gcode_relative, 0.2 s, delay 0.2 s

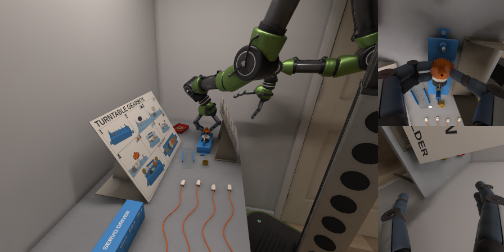R 357 -146 172, 68 19 -71, 68 18 71, 126, tips 0 -75 146, 12 74 147, -12 74 147. L 450 75 69, 0 -1 -100, -87 -49 0, 30, tips 0 24 129, 12 -23 131, -12 -23 131. Base. Camera -22 749 443, 61 -69 -39, -75 -66 1

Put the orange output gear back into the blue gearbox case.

T2 G91 G1 X0.1 Y0.2 Z-4.4 A0.0 B0.0 C0.0 S14.5
